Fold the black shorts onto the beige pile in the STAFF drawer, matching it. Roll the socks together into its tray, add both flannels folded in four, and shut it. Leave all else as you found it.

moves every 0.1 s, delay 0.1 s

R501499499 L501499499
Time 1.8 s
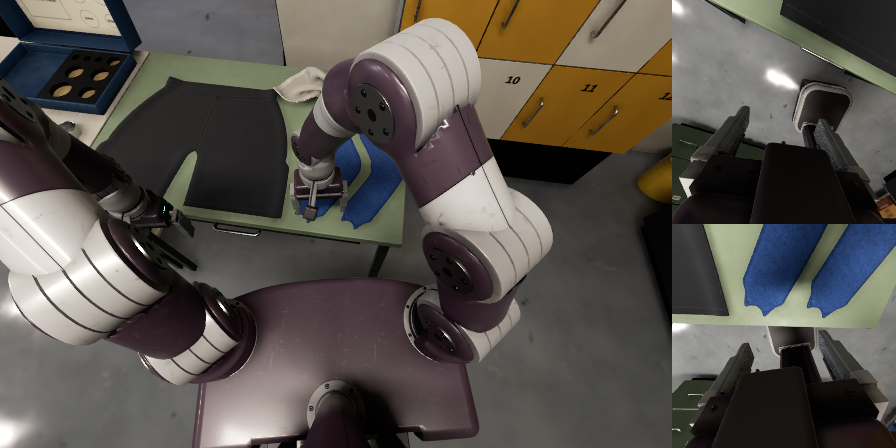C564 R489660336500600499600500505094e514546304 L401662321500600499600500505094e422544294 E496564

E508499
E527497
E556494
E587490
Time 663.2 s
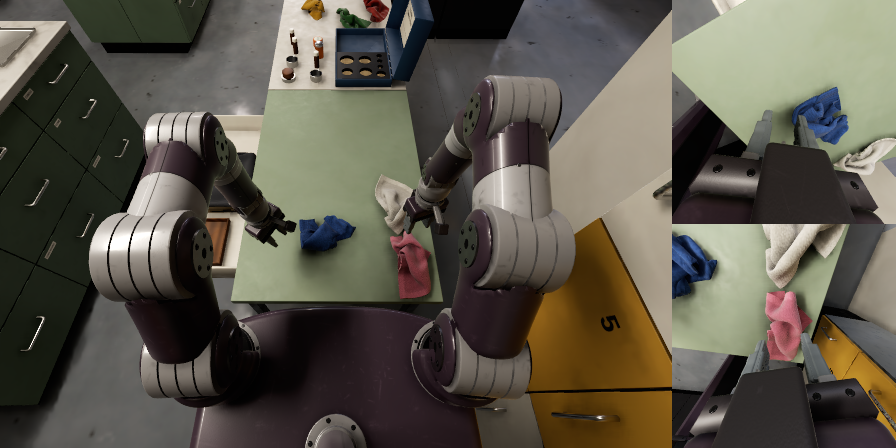C560 R552685353500600499594500535047e550565325 L456699351516599506559486580034e447576324 E500560

R468512515501491500500 L506504509504516494500
R467511515501491501497 L507504509504516493493
R467512515501491501500 L507504510504516493500
R467512516500491501496 L506504510504516494494
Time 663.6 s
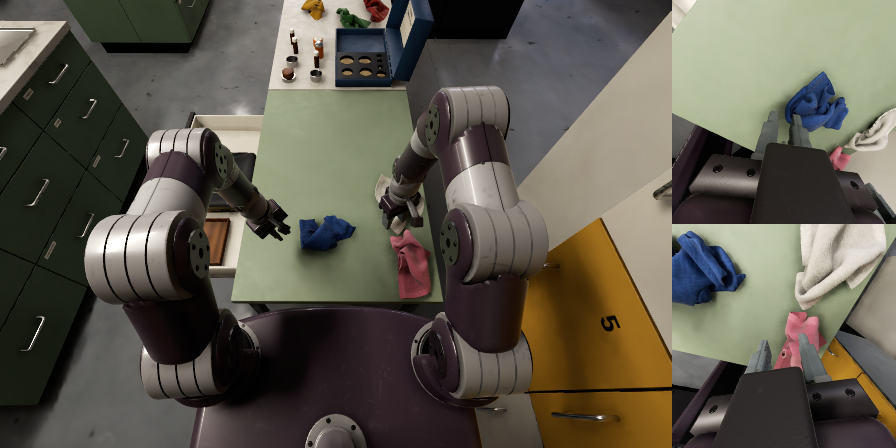C560 R538691361501600500588500548041e540571329 L459702356527596507574475562020e445582323 E500560

R468512516500491501500 L506504509505516494500
R468512515501491500497 L507504509505516494495
R468511515501491500500 L507504509504516494500
R468511515501491501497 L506503509504515494492
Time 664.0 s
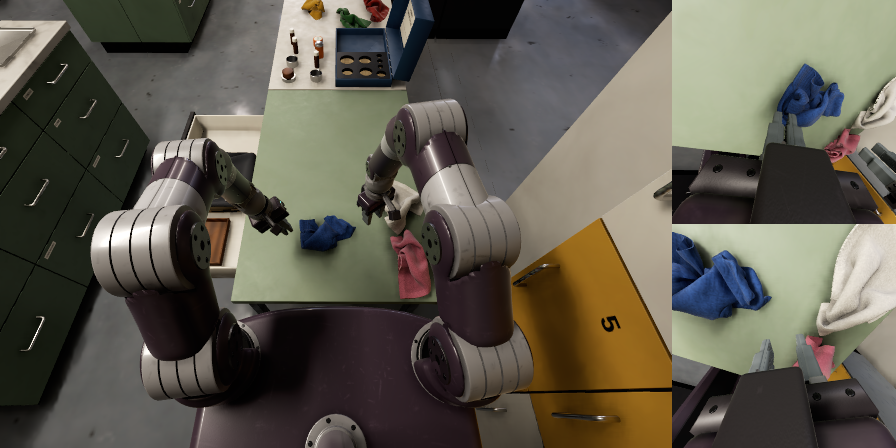C560 R523697368501600499580500560034e530580332 L462704360538592504584464540008e443589324 E500560

R468512515501491501500 L506503508504515494500
R470515513500493500500 L509506508505515494500
R474521506500496500500 L514513507506512493500
R477526501501499501500 L518518506506510492500
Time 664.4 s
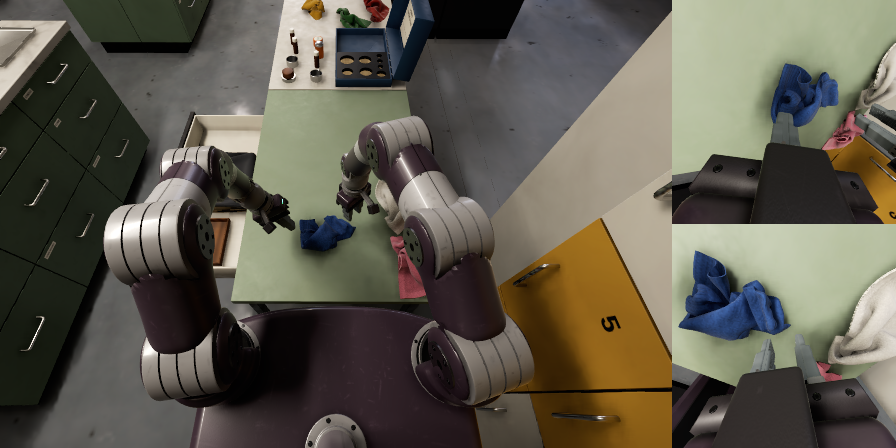C560 R509703375501600499572500569031e522590334 L465706365547588500587454517000e442596327 E500560

R479528500 L519520505506510492500
R483525499 L516519503506508494500
R491518499 L509515501
R498512499 L503511500501500499500
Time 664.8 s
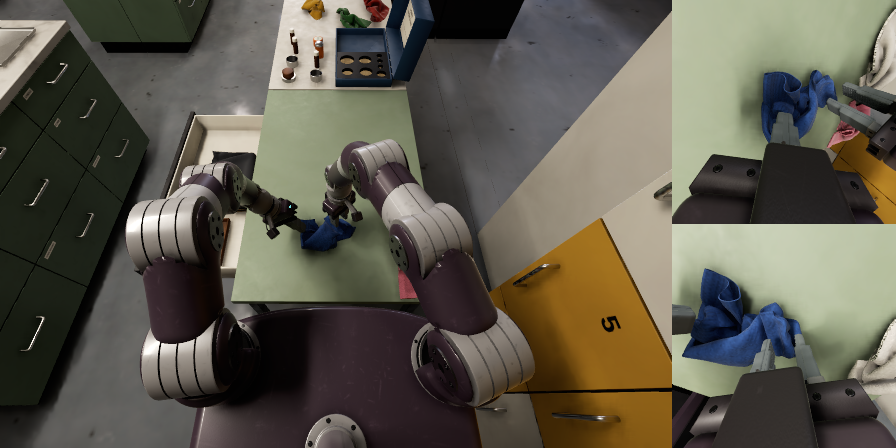C560 R500715375501600500571500570031e516603335 L473715367557582499582443500000e443609329 E500560

R501509499 L501510499
R501509499 L500510499
R501510499 L500510499
R501508500500500500490 L500508499
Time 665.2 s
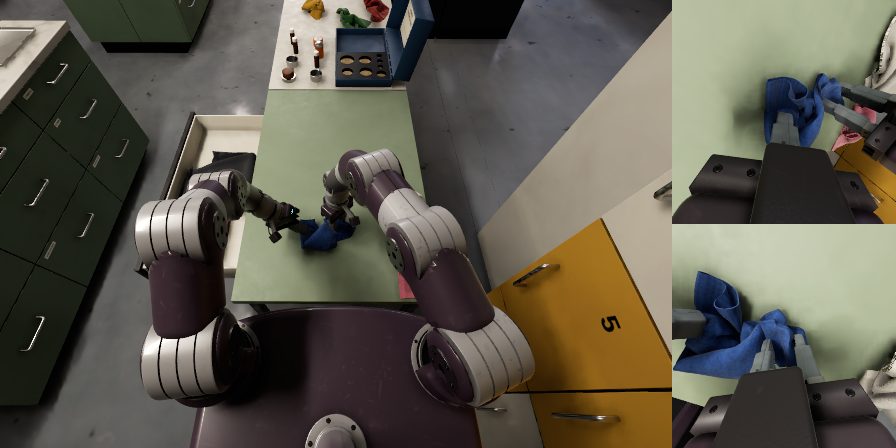C560 R499720375500600500572500570031e515608335 L473720367557582499582443499000e443614330 E500560

R503503502 L501504500
R505500503500500500490
R506500503500500500490
R505500503500500500490
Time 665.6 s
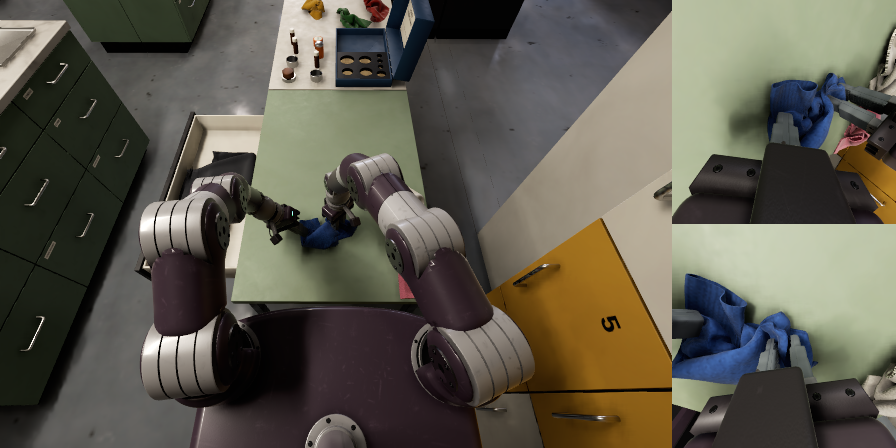C560 R500722376500600500572500570020e516611335 L473723367557582499582443499000e443617330 E500560

R504500502501500500494
R503500501501500500495
hold
hold
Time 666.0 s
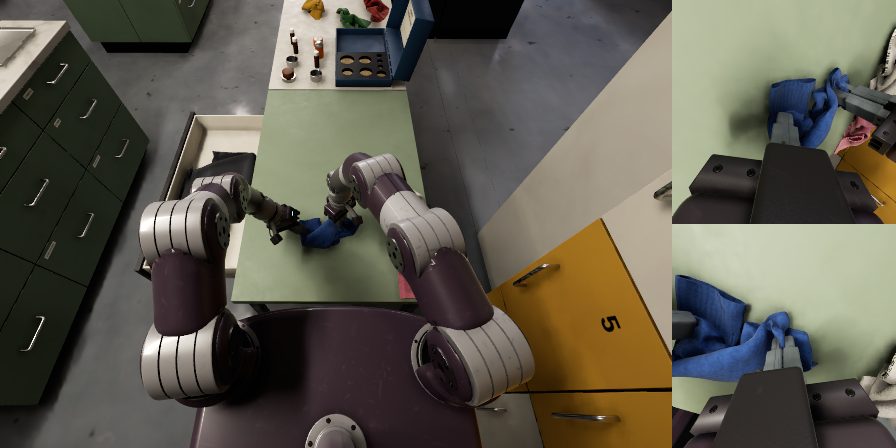C560 R501722378500600500572500570005e517611336 L473723367557582499582443499000e443617330 E500560

hold
R501486496500498500490
R501472493500495500500
R499462487500490500500
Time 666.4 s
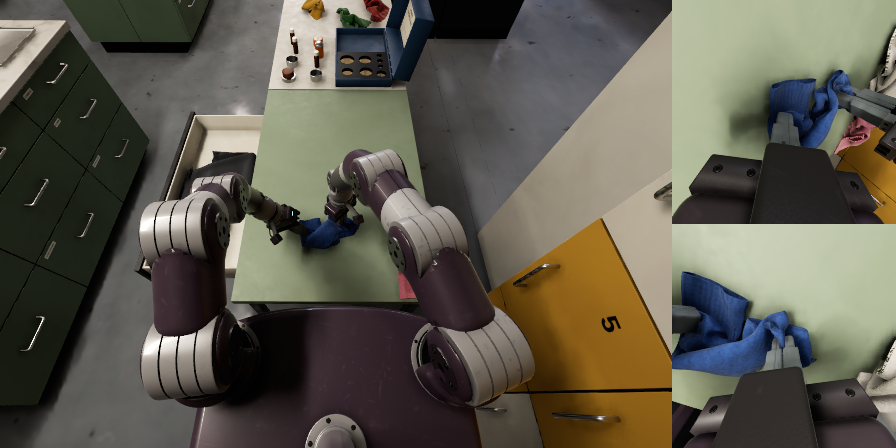C560 R501718376500600501570500571005e517608335 L473723367557582499582443499000e443617330 E500560

R498460483499486500500 L500499498
R499473488499489500500
R500490496
hold
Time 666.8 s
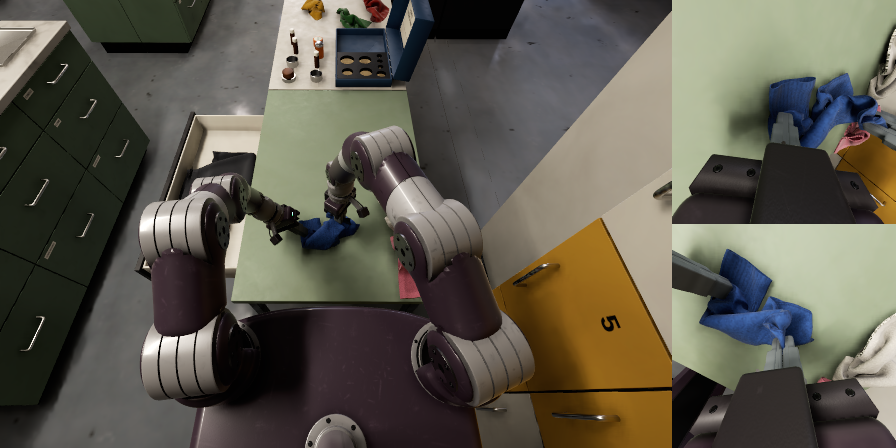C560 R501706372500600500558500581005e517593333 L473723367557582499582443499000e443617330 E500560

R501499500
hold
hold
R501494491500493500500
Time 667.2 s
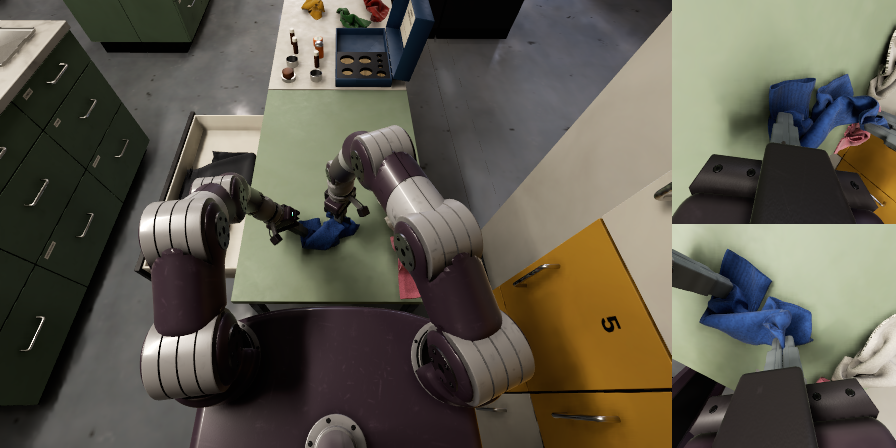C560 R501706372500600500558500581005e517592333 L473723367557582499582443499000e443617330 E500560

R503490484500486500500 L501500499
R503488482500484500500
R503489482500484500500 L501500499
R503489482500484499500
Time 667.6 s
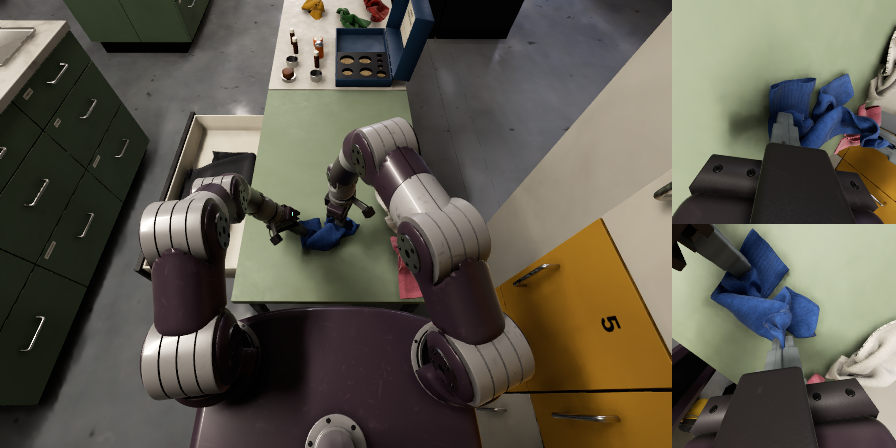C560 R502702366500600500541500591005e517587331 L473723367557582499582443499000e443617330 E500560

R503490483499484499500 L500500499
R504493483499483500500 L500500499
R504496482500482500500
R504497482500482500500
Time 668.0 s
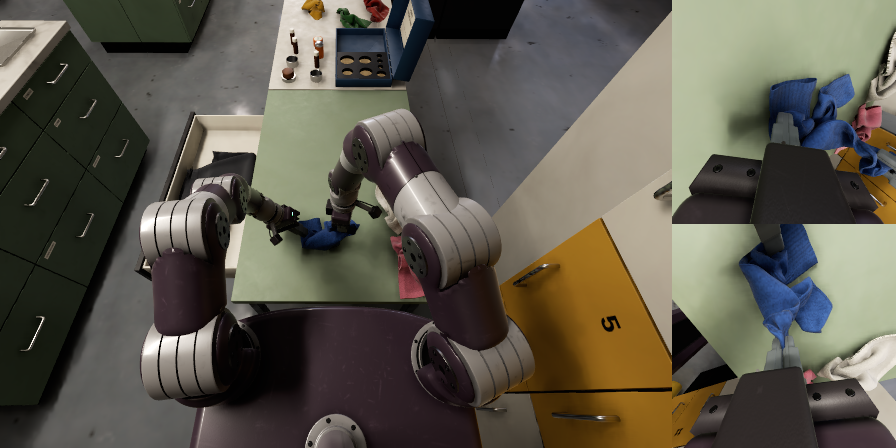C560 R503698359500600500517500599005e517580328 L473723367557582499582443499000e443617330 E500560

R504497482500482500500
R504497483500482500500
R505499483500482500500
R506503483500482500500
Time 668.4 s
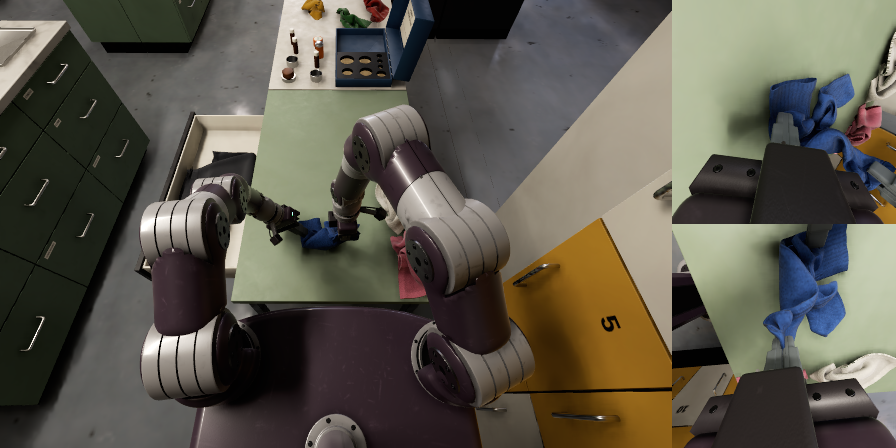C560 R505697351500600501489499599005e516577325 L473723367557582499582443499000e443617330 E500560

R507508483499482500500
R507510485499482500500
R508511485500483500500
R508511484501482500500
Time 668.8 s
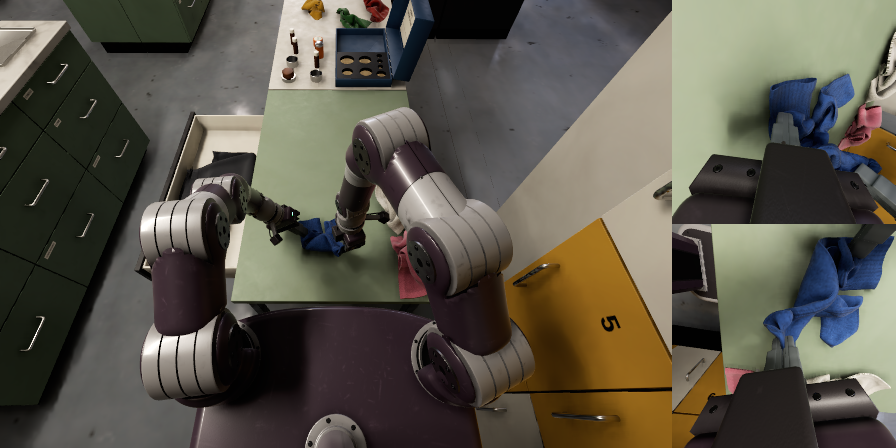C560 R507701344500600500462500593005e517577325 L473723367557582499582443499000e443617330 E500560

R508510484500482500500
R507512487500484500500
R507514490500486500500
R507515492500487500500
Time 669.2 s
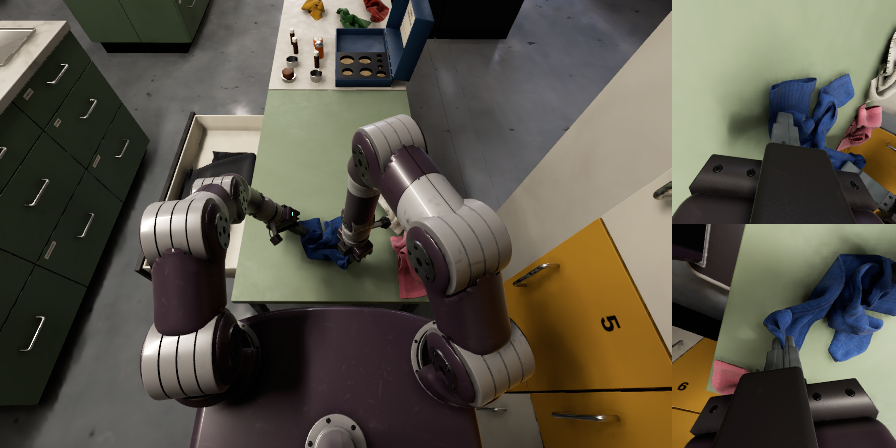C560 R510707338500600500440500580005e517581325 L473723367557582499582443499000e443617330 E500560

R507515492500487500500
R507515492501486500500
R507513492501487500500
R504508495500492500500
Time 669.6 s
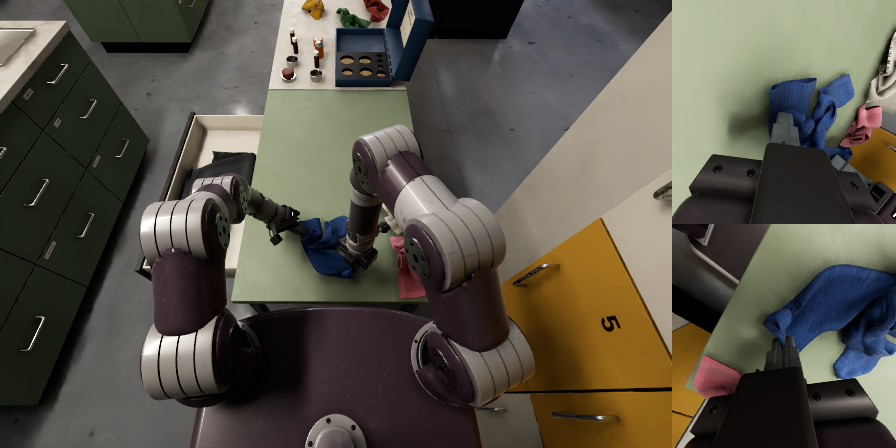C560 R513714335500600500425500566005e517587327 L473723367557582499582443499000e443617330 E500560

hold
Re496499511
Re496498510
Re495498510
Re495498510
R501499499
Re496500510
Re497499510
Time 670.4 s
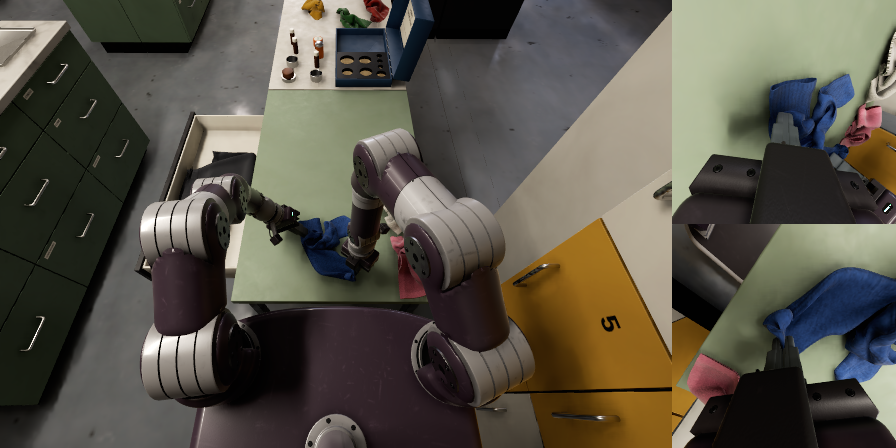C560 R514715334500600500422500562005e517589327 L473723367557582499582443499000e443617330 E500560

R501500499
hold
R501499499
hold
hold
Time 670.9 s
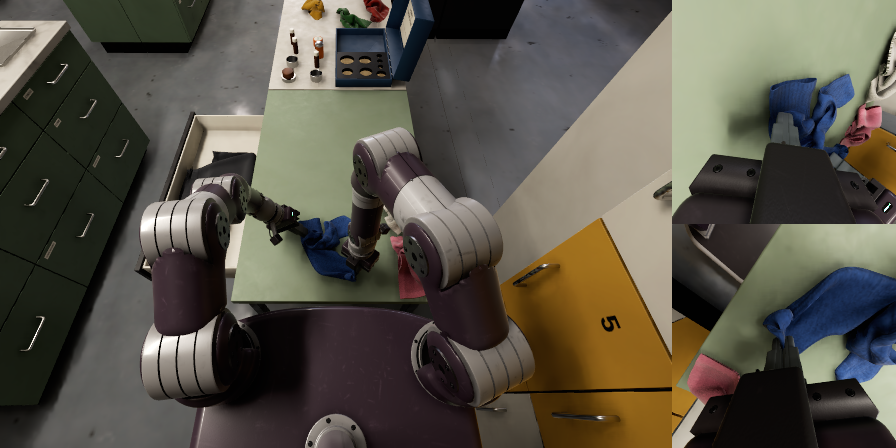C560 R514715334500600500422500563005e517589328 L473723367557582499582443499000e443617330 E500560

R504507499500492500500
R507514498500484500500
R508515497501484500500
R507512497501487500510e505512503
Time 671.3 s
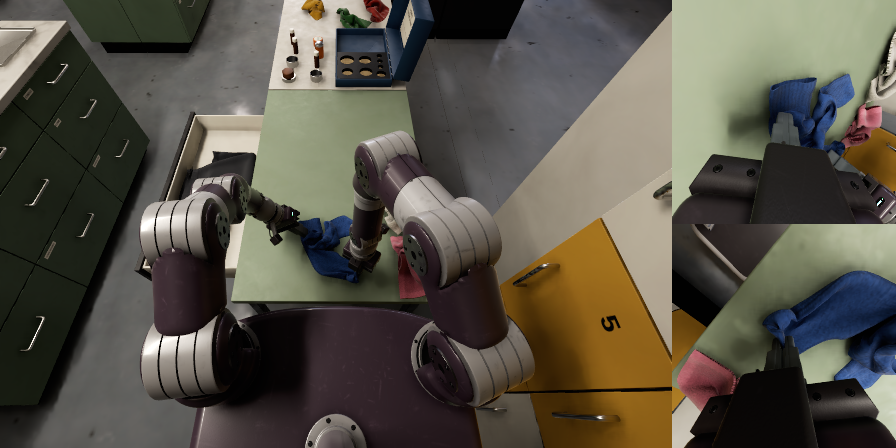C560 R516719334500600499415500553005e518592329 L473723367557582499582443499000e443617330 E500560

R507506497500492500508e504507504
R507501497500496500513e505502502
R507499497e505499501
R508497497e506498501
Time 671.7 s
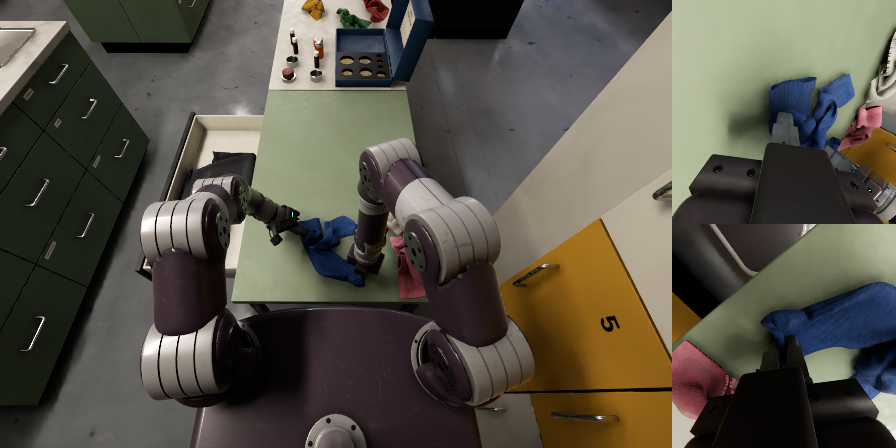C560 R519722333500600500409500541026e520595330 L473724367557582499582443499000e443618330 E500560

R512493495
R515488495500501500506
R514480503500507500500
R512475511500513499503
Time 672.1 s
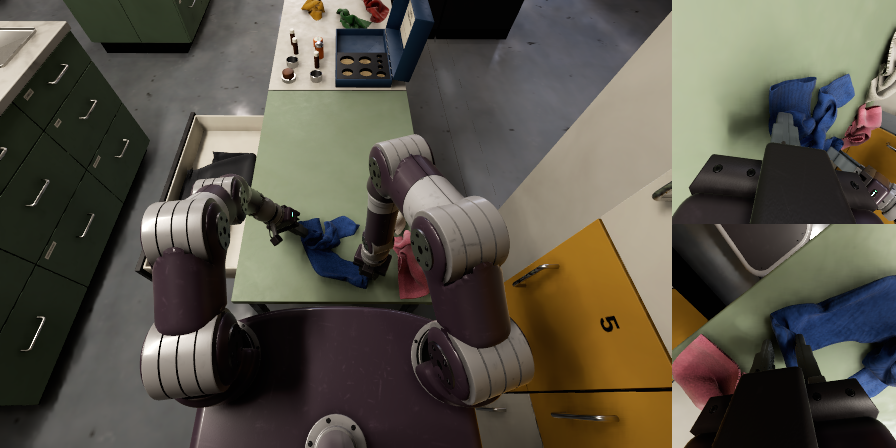C560 R524720331500600500409500541032e525593330 L473724367557582499582443499000e443618330 E500560

R511473514500516499500
R510474514500517500500
R508481512500518500500
R506489511500519500500
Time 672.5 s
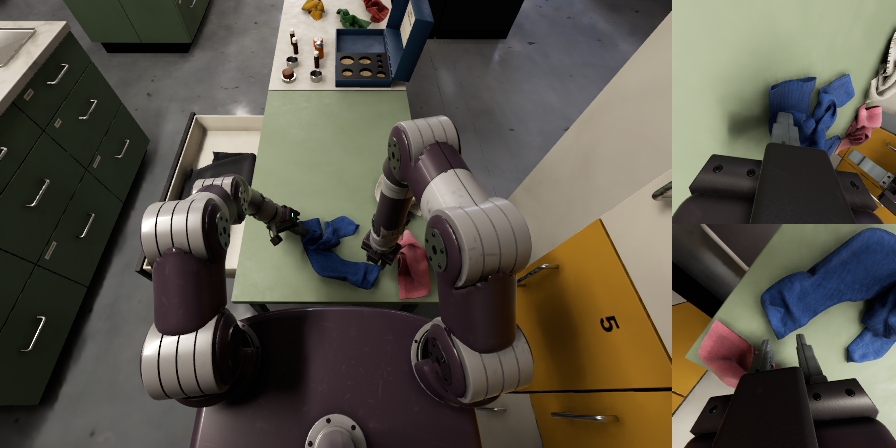C560 R528709337500600500420500561035e531582328 L473724367557582499582443499000e443618330 E500560

R505493510500518500500
R504494510500518500500
R504493510500518500500
R505493509500517500503
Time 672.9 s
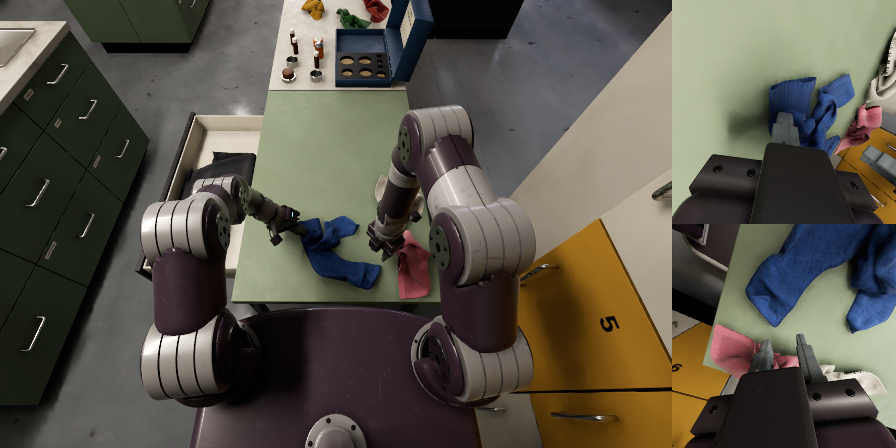C560 R531705342500600500441500581035e533579329 L473724367557582499582443499000e443618330 E500560

R505493509500517500500
R505493510500518500500
R505493511500518500500
R504493511500518500500
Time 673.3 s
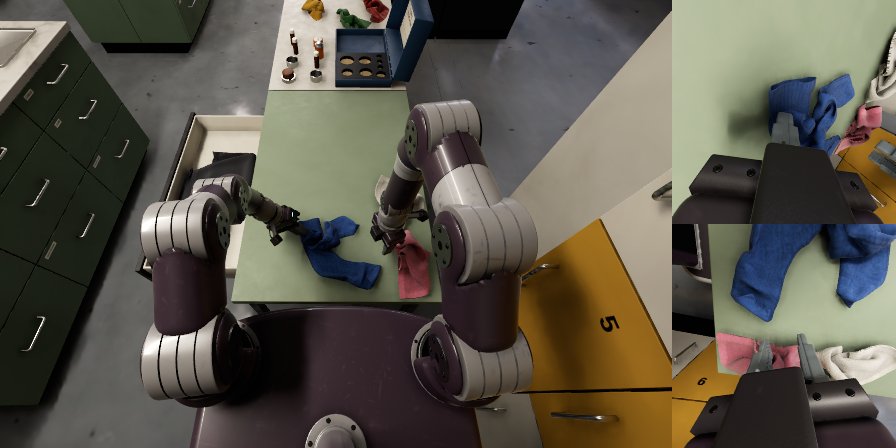C560 R533702347500600500465500594038e535577330 L473724367557582499582443499000e443618330 E500560

R504493510500518500500
R505493510500518500500
R505492510500518500500
R505492510500518499500
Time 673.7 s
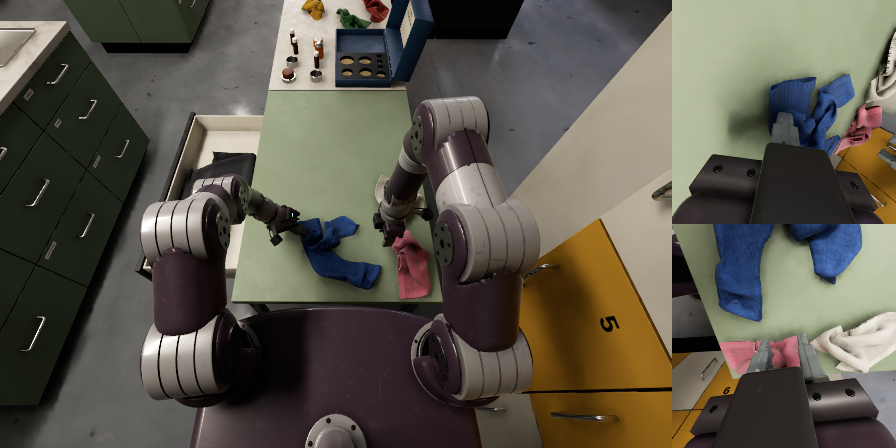C560 R535699352500600500493500600038e537575330 L473724367557582499582443499000e443618330 E500560

R505493510500518499500
R505493511500518500500
R505492510500518500500
R504492510500519500503
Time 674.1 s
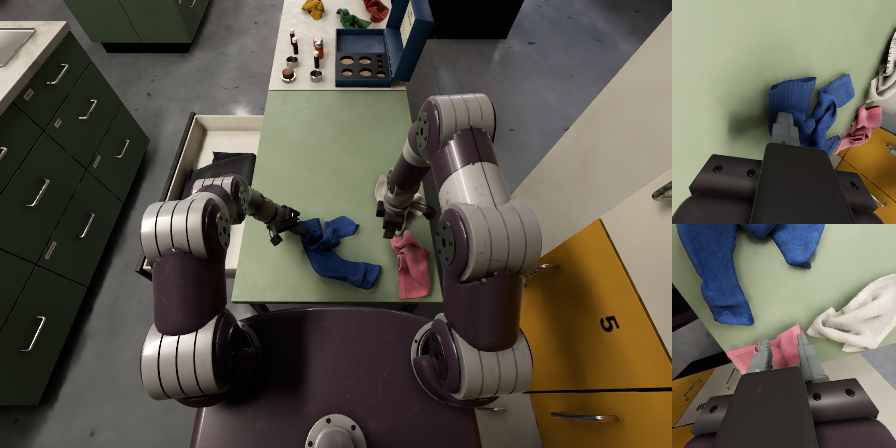C560 R537696357500600500521500598038e539574330 L473724367557582499582443499000e443618330 E500560

R504492511501519500500
R505493510501518500500
R504494509500517500500
R501496506500517500500
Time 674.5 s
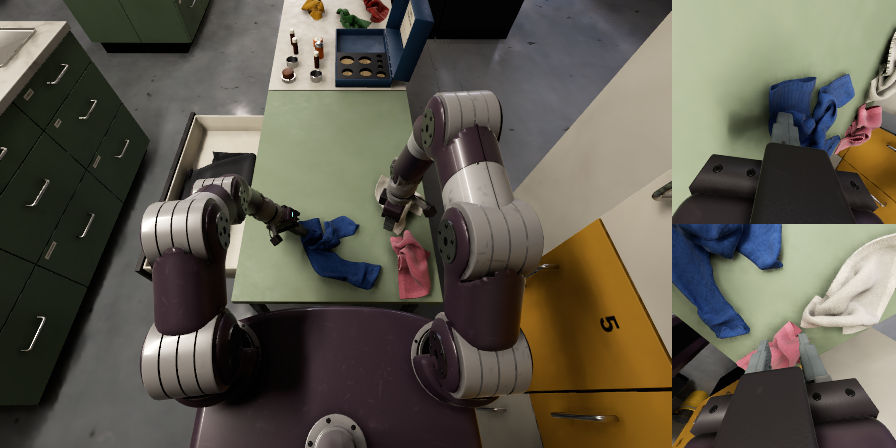C560 R539693362500600500548500588041e541573330 L473724367557582499582443499000e443618330 E500560

R500497506500517500500
R500497506500517500500
R500497505500517500500
R500497505500517500500
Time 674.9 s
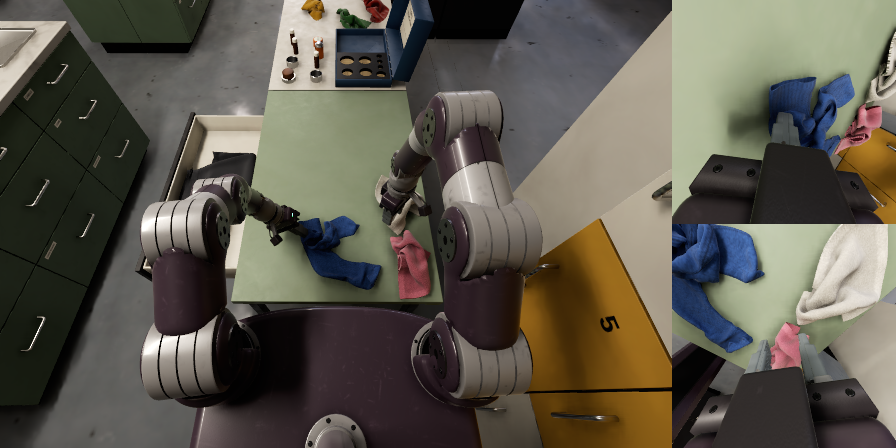C560 R539692365500600500570500572041e541574331 L473724367557582499582443499000e443618330 E500560

R500497506501516500500
R500497506501516500500
R500497506500517500500
R500497506500517501500
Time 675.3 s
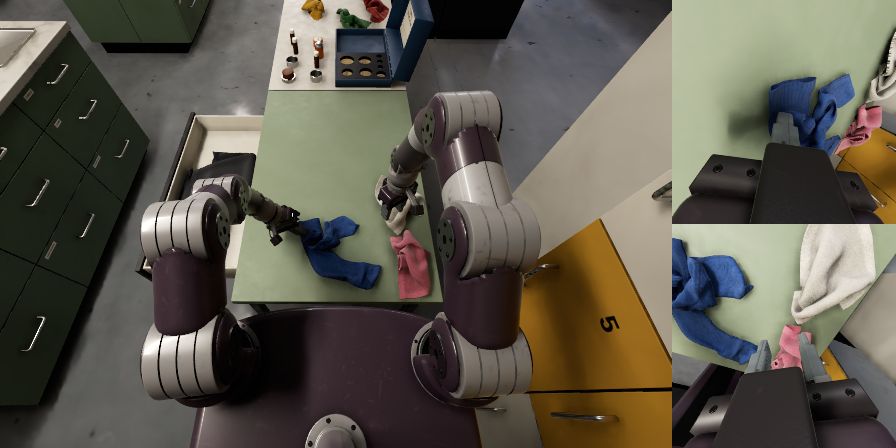C560 R539691368500600500586500551041e541574331 L473724367557582499582443499000e443618330 E500560

R500498503500511501500
R501499500500504500500
hold
R500499499
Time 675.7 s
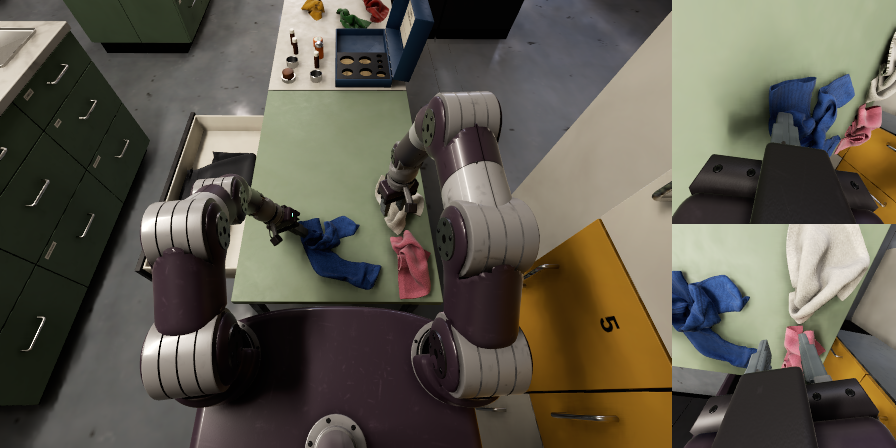C560 R539690370500600500593500536041e541575331 L473724367557582499582443499000e443618330 E500560

hold
hold
R489511501500503500500
R478523503500507500503
R474528504500508500500
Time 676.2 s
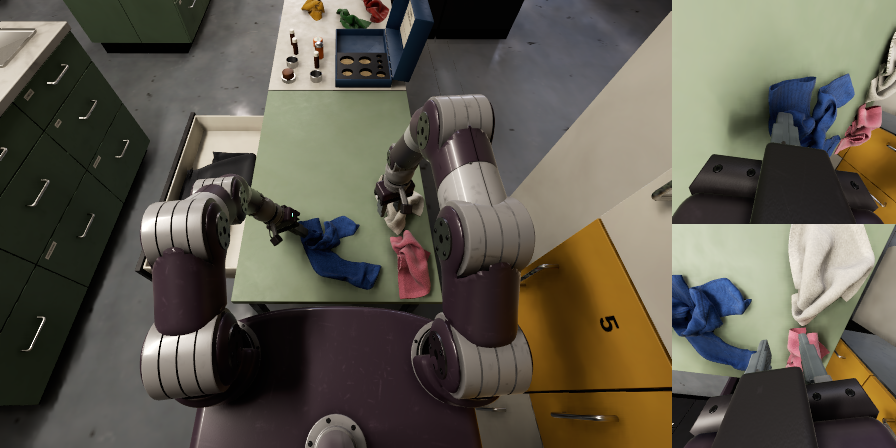C560 R536694371500600500594500533041e540576332 L473724367557582499582443499000e443618330 E500560

R474528504501507500500
R474527503501507500500
R474527503501508501500
R475527503501508501500
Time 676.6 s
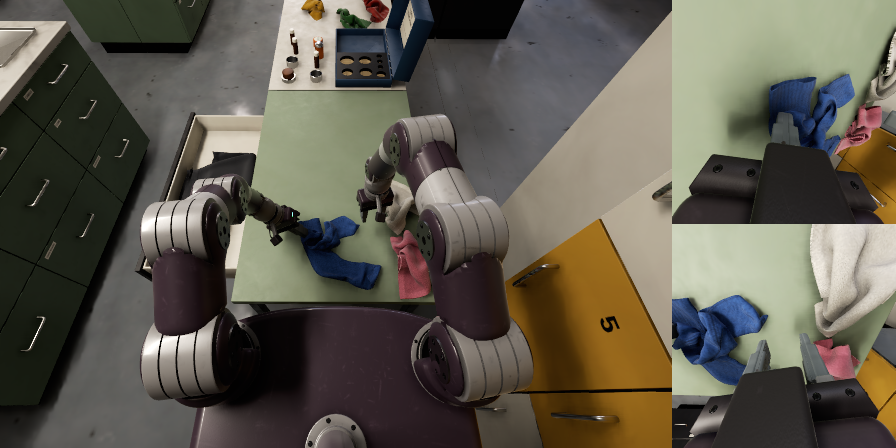C560 R524706373501600500598499522044e532588336 L473724367557582499582443499000e443618330 E500560

R476526503501507500503
R483521502500505500500
R492516500
R497514500501500501500
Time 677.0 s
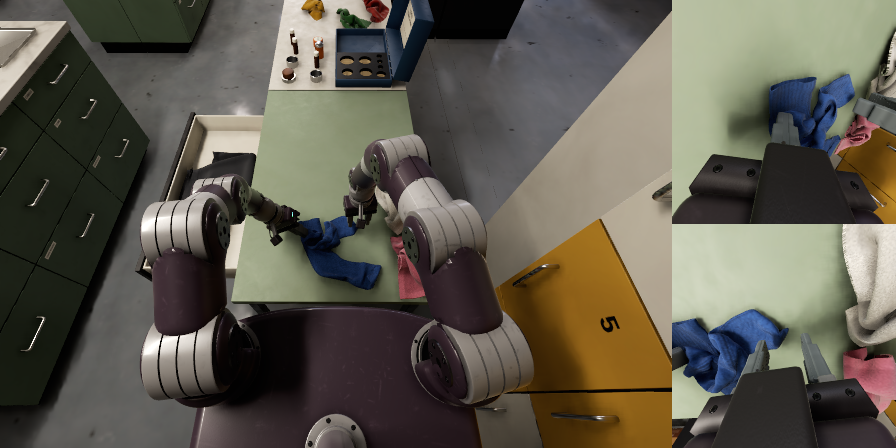C560 R516717374501600499599499512047e526600337 L473724367557582499582443499000e443618330 E500560

R497514500
R497514499
R496513499500500500488
R495508499
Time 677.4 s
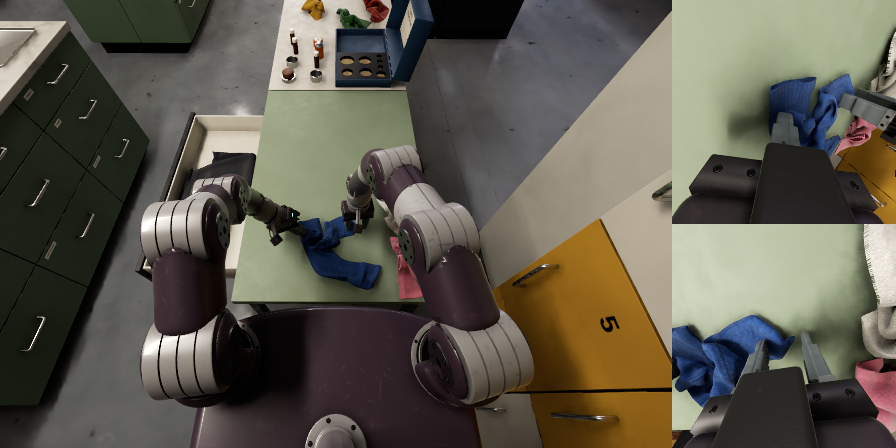C560 R514724374500600500599500513047e525607337 L473724367557582499582443499000e443618330 E500560

R495502498501500500476
R495501497
R494501497500500500490
R494502497
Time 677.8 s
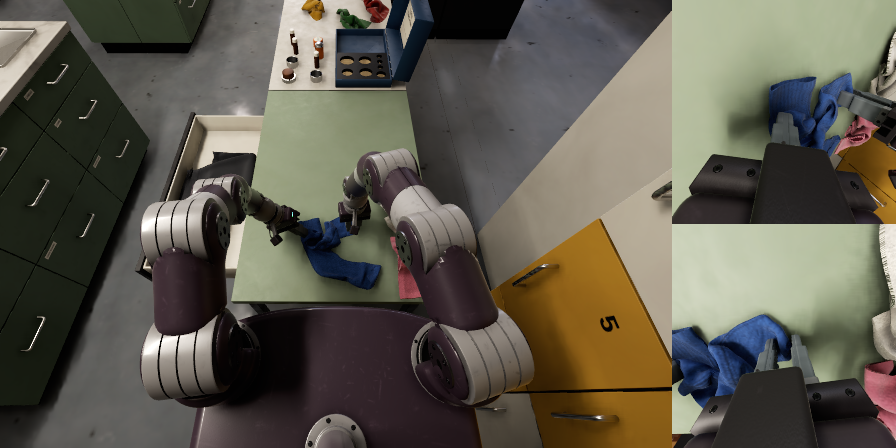C560 R512724375500600500599500513013e523609337 L473724367557582499582443499000e443618330 E500560

R494501497500500500494
R495501497499500500494
R496498498499498500500
R497480497500492500500
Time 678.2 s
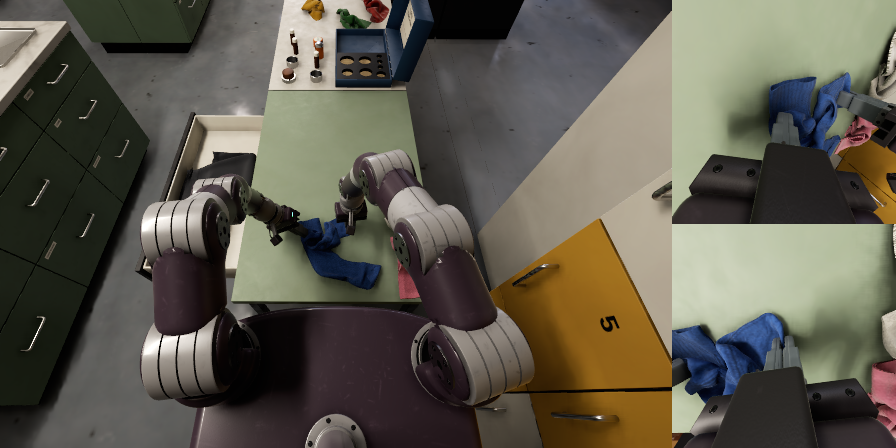C560 R509724374500600500599500513005e521609337 L473724367557582499582443499000e443618330 E500560

R497462495500486500500
R497462493500484500500
R497473492500484500500
R497479492500484500500
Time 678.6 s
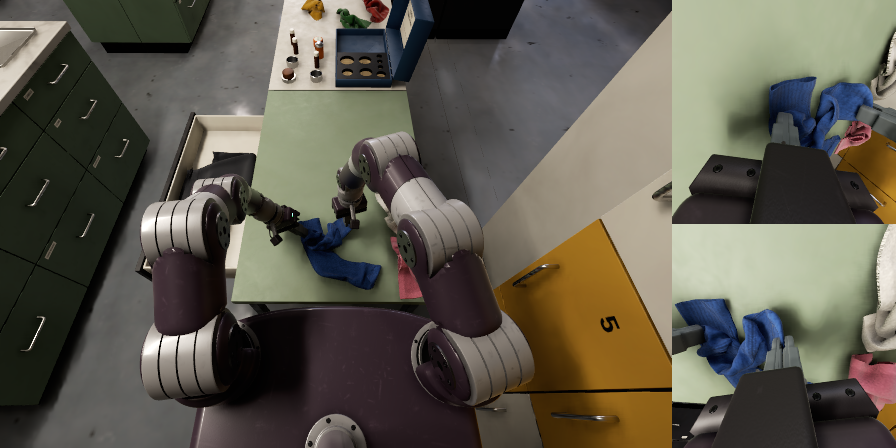C560 R507711372500600501595500533005e520597335 L473724367557582499582443499000e443618330 E500560

R497480493499484500500
R497480493499485500500
R497480492500485500500
R497480491500485499500
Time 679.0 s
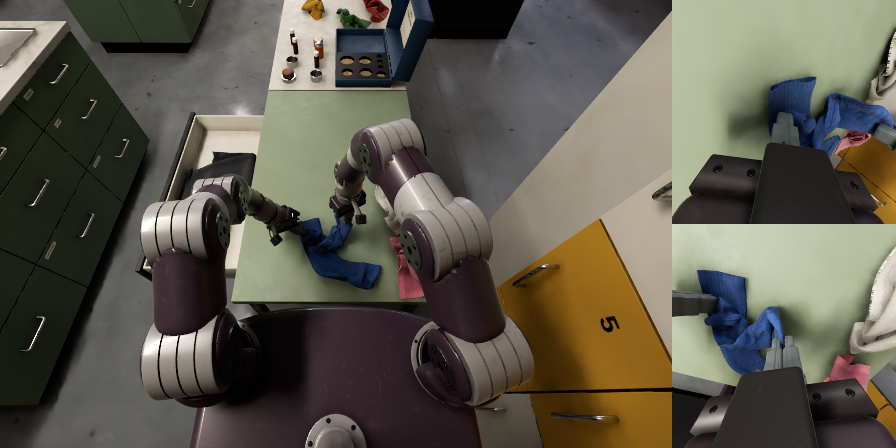C560 R506703369500600500584500554005e520589333 L473724367557582499582443499000e443618330 E500560

R497480492500485499500
R497480493499484500500
R498481492499484500500
R497485491500484500500
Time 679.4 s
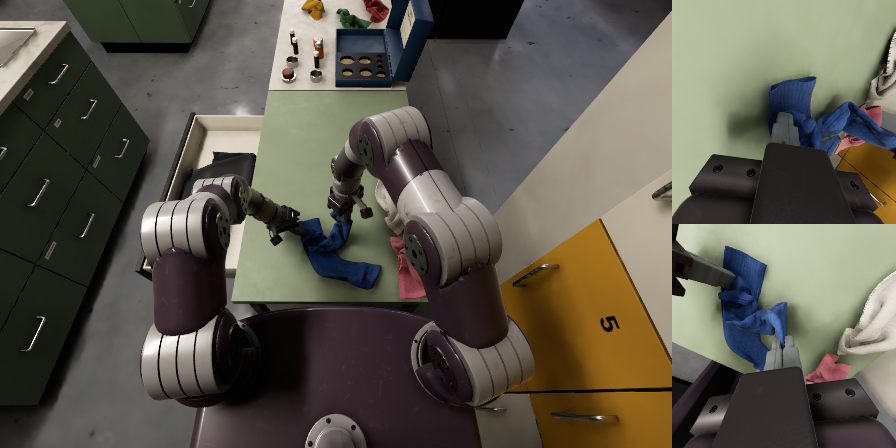C560 R504694366500600500568500573005e519580329 L473724367557582499582443499000e443618330 E500560

R497488489500482500500
R497489488500481500500
R497489488500481500500
R497489487499482500500
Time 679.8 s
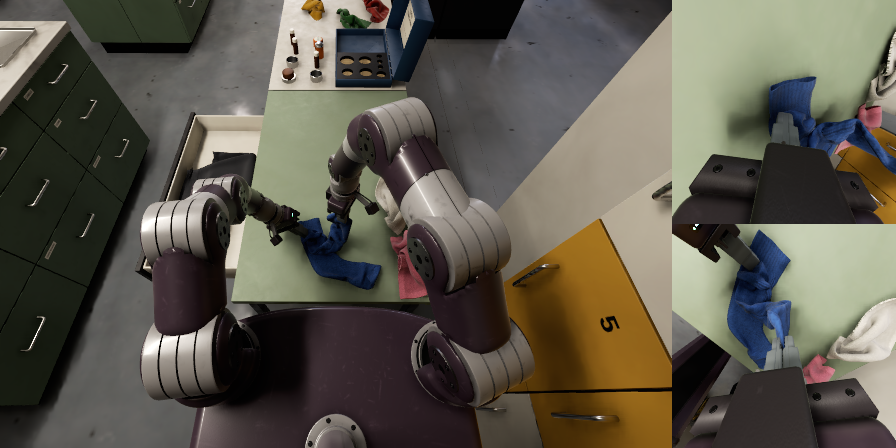C560 R503689362500600501546500589005e518574326 L473724367557582499582443499000e443618330 E500560

R496489488499482500500
R496489488500481500500
R497489488500481500500
R497489488500482500500
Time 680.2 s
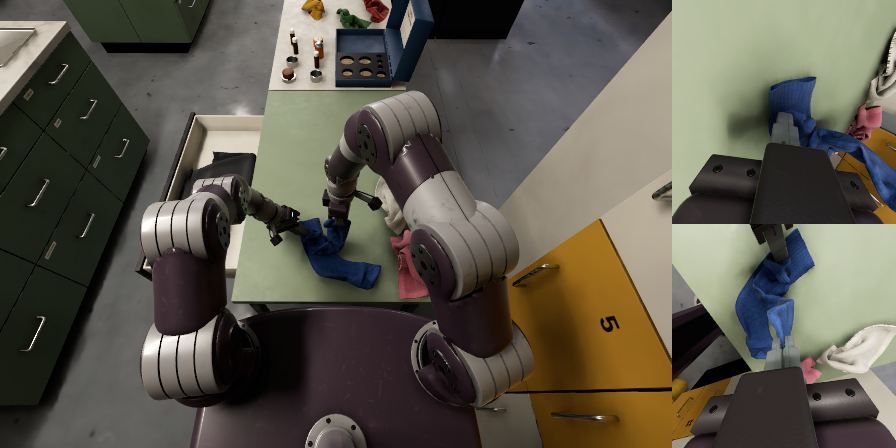C560 R501684357500600500518500598005e517569322 L473724367557582499582443499000e443618330 E500560

R497490488500482500500
R497490488500481500500
R497490488500481500500
R500496487500482500500
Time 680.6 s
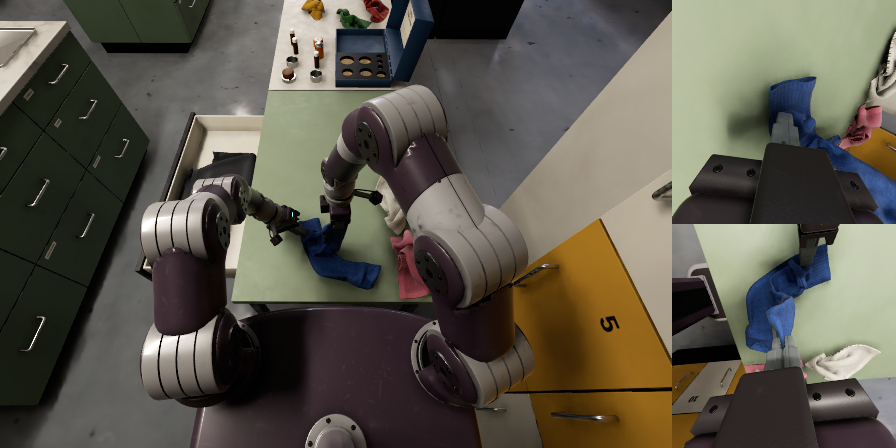C560 R499680352500600501489499599005e517564318 L473724367557582499582443499000e443618330 E500560

R502503487500483500500
R503506487499483500500
R504507486499482499500
R504507486500482500500
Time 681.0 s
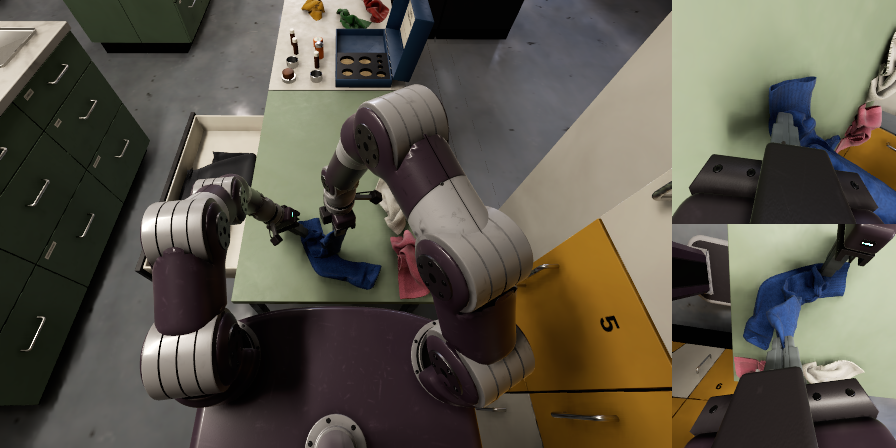C560 R500681346500600500463500593005e516563316 L473724367557582499582443499000e443618330 E500560

R503506487500482500500
R503506486500482500500
R503506487500484500500
R502503492500490500500
